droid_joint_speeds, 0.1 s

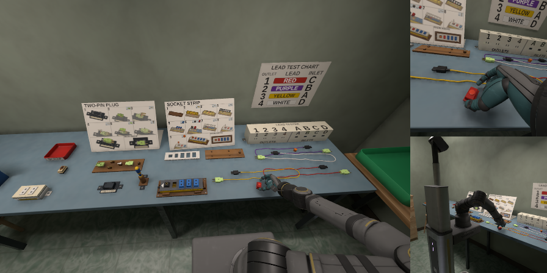R joints 108 62 59 129 6 3 -43, 400 -157 31, 23 54 -81, 92 -39 0, 27, tips 13 12 105, 13 67 105, 5 36 62. Torso joints 526. Base. Camera 22 152 724, 73 -5 -68, -7 -100 0

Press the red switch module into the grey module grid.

[-0.01, 0.02, -0.01, 0.00, -0.01, -0.02, -0.01, 0.67, 0.000, 0.000, 0.000, 0.000, 0.000, 0.000, 0.000, 0.000, 0.000, 0.000, 0.000, 0.000, 0.00]
